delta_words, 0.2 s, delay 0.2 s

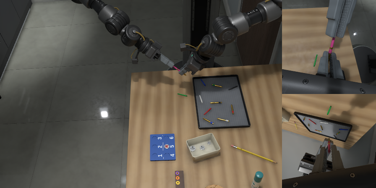R 31 959 988, 76 57 -30, -3 49 87, 13. L 80 987 968, -53 82 22, 38 0 93, 6. Camera 1106, -8 75 65, 99 10 0

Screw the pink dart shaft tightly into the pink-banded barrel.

R right 0 tipnear 18 ccw 13 tipleft 7 L right 0 close 6
